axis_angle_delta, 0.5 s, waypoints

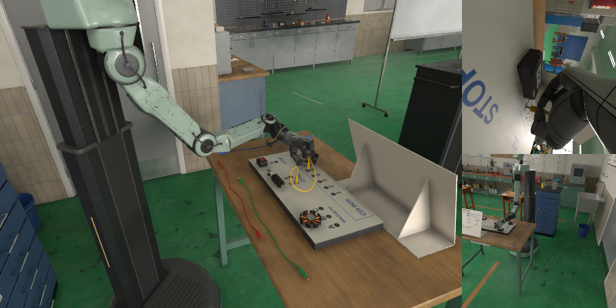R 579 418 59, 50 -69 -53, 81 59 0, 0, tips 22 48 129, 25 72 131, 8 54 76, -14 52 67. Base. Camera 759 -650 700, -40 78 -48, 90 43 -5

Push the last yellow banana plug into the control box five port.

position: 0.0 0.0 -0.2; rotation: 0.21 0.96 0.20 0.2; thumb: 0.3 1.8 -1.1; index: 0.3 -1.8 -1.1; middle: 0.0 0.0 -0.1; ring: 0.0 0.0 0.0
base: 0.0 0.0 0.0
